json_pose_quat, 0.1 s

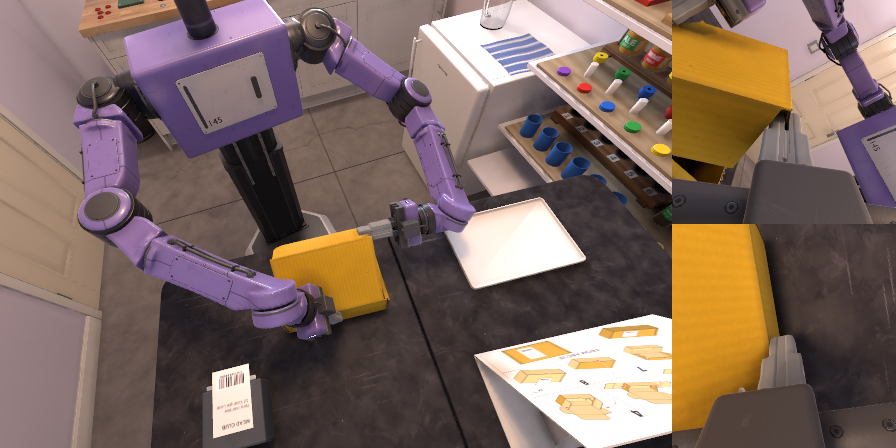R 640 -2 70, 10 41 -91, 97 -23 0, 0. L 526 133 159, -24 -97 0, -62 16 77, 2. Base. Camera 819 -32 760, -49 17 -85, 44 89 -7
{"right": {"position": [0.640, -0.002, 0.070], "rotation": [0.136, -0.765, -0.606, -0.170], "gripper": 0.000}, "left": {"position": [0.526, 0.133, 0.159], "rotation": [0.689, 0.630, -0.320, 0.160], "gripper": 0.002}, "base": [0.000, 0.000, 0.000]}

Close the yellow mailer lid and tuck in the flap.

{"right": {"position": [0.640, -0.001, 0.068], "rotation": [0.137, -0.765, -0.606, -0.169]}, "left": {"position": [0.534, 0.131, 0.149], "rotation": [0.665, 0.588, -0.391, 0.244], "gripper": 0.000}}
